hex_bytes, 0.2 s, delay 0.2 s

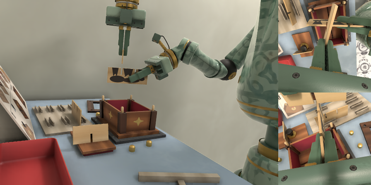R -15 77 675, -84 49 -25, -29 0 96, 3. L -49 -3 641, -1 100 1, 100 0 9, 3. Base. Camera 231, 2 18 98, 100 -9 0

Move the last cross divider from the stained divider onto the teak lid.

800800800800800800FFF71E7D57CA7FC801956FFF800800800
